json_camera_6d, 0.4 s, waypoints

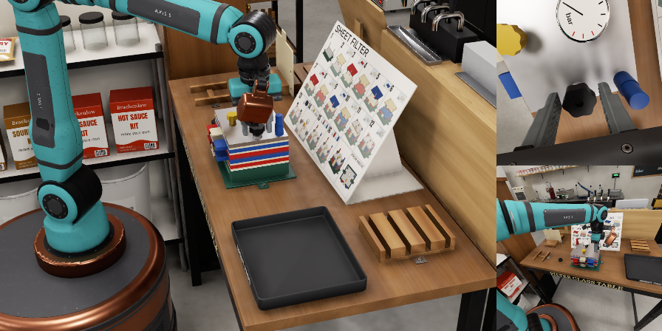R 20 -85 1591, 5 85 53, 98 -13 12, 44. Camera 897, -4 -85 -52
{"arm": {"position": [0.020, -0.085, 1.591], "rotation": [-0.168, -0.515, 0.840, 0.985, -0.128, 0.119], "gripper": 0.044}}

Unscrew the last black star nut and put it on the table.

{"arm": {"position": [0.020, -0.086, 1.591], "rotation": [0.755, -0.375, 0.538, 0.654, 0.370, -0.660], "gripper": 0.044}}
